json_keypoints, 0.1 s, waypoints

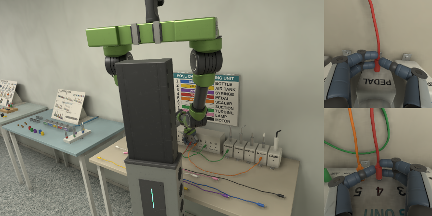R 481 -41 40, 0 0 -100, 19 98 0, 6, tips 0 -12 128, 12 11 130, -12 13 131. L 580 326 43, 1 0 -100, 28 96 0, 3, tips 0 10 127, 12 -8 130, -12 -12 130. Base. Camera -968 -374 866, 89 32 -33, 32 -95 -8
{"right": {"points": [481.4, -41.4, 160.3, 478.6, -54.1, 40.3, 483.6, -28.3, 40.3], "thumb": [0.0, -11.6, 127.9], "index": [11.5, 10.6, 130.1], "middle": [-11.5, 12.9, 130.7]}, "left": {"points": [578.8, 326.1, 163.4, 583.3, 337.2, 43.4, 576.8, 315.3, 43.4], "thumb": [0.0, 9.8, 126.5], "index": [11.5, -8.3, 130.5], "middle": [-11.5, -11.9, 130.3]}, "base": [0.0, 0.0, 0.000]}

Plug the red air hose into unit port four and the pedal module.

{"right": {"points": [483.3, -40.7, 162.1, 481.0, -50.3, 42.1, 485.0, -30.7, 42.1], "thumb": [0.0, 0.3, 120.3], "index": [11.5, 0.7, 125.2], "middle": [-11.5, 1.9, 125.0]}, "left": {"points": [580.2, 326.5, 162.1, 584.8, 336.5, 42.2, 579.1, 317.4, 42.0], "thumb": [0.0, 2.4, 122.3], "index": [11.5, -0.4, 125.6], "middle": [-11.5, -3.0, 126.2]}, "base": [0.4, -0.1, 0.000]}
